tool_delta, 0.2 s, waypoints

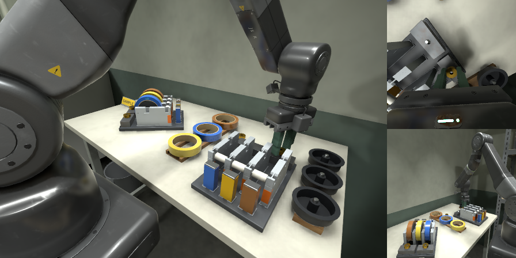R 238 273 406, 0 100 0, 95 0 32, 25. Base. Camera 331, 0 46 89, 100 -1 0

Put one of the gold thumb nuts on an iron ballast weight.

R500499501500500556475 B500500500
